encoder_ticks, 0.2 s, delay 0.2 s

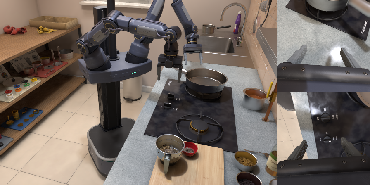R joints -25 65 9 40 -25 87 -102, 602 39 142, 0 0 -100, 71 70 0, 90. L joints 17 10 -36 122 57 40 -126, 378 395 81, 58 -27 -77, -42 -91 0, 90. Torso joints 564. Base. Camera 1443 -592 652, -76 42 -49, 48 88 1
1769,2784,2148,2499,1759,3033,891,90,2244,2167,1639,3432,2700,2505,620,90,564,0,0,2048

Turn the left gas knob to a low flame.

1768,2784,2147,2498,1759,3033,892,90,2243,2164,1640,3436,2701,2501,620,90,564,0,0,2048
